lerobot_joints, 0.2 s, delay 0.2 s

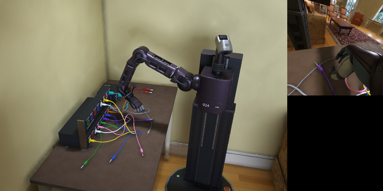R joints 5 119 -90 97 1 66 46, 64 -442 97, -35 26 -90, 59 81 0, 14, tips 14 21 91, 14 58 91, 5 36 62, -8 33 56, -18 33 50. Torso joints 630. Base. Camera 1501 97 1054, -82 -30 -48, -35 94 1
{"j1.pos": 4.7, "j2.pos": 118.7, "j3.pos": -90.3, "j4.pos": 96.9, "j5.pos": 1.2, "j6.pos": 65.6, "j7.pos": 45.7, "grip.pos": 17, "thumb_x.pos": 14.5, "thumb_y.pos": 20.9, "thumb_z.pos": 90.6, "index_x.pos": 14.1, "index_y.pos": 58.1, "index_z.pos": 91.4, "middle_x.pos": 5.4, "middle_y.pos": 36.2, "middle_z.pos": 62.3, "ring_x.pos": -8.1, "ring_y.pos": 33.5, "ring_z.pos": 55.8, "little_x.pos": -17.7, "little_y.pos": 32.7, "little_z.pos": 49.9, "t1.pos": 630.5, "forward.pos": 0.0, "left.pos": 0.0, "turn_left.pos": 0.0}

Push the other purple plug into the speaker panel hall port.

{"j1.pos": 10.0, "j2.pos": 118.5, "j3.pos": -102.7, "j4.pos": 95.7, "j5.pos": 15.3, "j6.pos": 65.4, "j7.pos": 44.7, "grip.pos": 17, "thumb_x.pos": 14.5, "thumb_y.pos": 20.9, "thumb_z.pos": 90.6, "index_x.pos": 14.0, "index_y.pos": 58.0, "index_z.pos": 91.2, "middle_x.pos": 5.4, "middle_y.pos": 36.3, "middle_z.pos": 61.7, "ring_x.pos": -8.2, "ring_y.pos": 33.4, "ring_z.pos": 55.8, "little_x.pos": -17.5, "little_y.pos": 32.7, "little_z.pos": 49.9, "t1.pos": 630.5, "forward.pos": -0.1, "left.pos": 0.0, "turn_left.pos": 0.0}
